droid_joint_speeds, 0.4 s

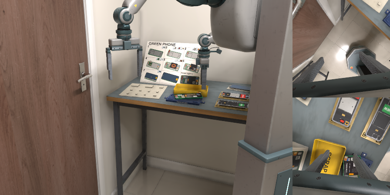R joints 66 36 -94 95 -112 77 5, 576 -205 71, -2 -3 -100, -85 53 0, 85. L joints 114 -24 142 126 -84 -44 -95, 465 319 218, 0 0 -100, 0 -100 0, 128. Torso joints 909. Base. Camera -648 723 534, 86 -39 -34, -42 -91 0

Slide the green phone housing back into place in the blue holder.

[-0.01, -0.41, -0.02, -0.19, -0.02, 0.07, -0.01, 0.34, 0.00, 0.00, 0.00, 0.00, 0.00, 0.00, 0.00, 0.00, 0.000, 0.000, 0.000, 0.000]
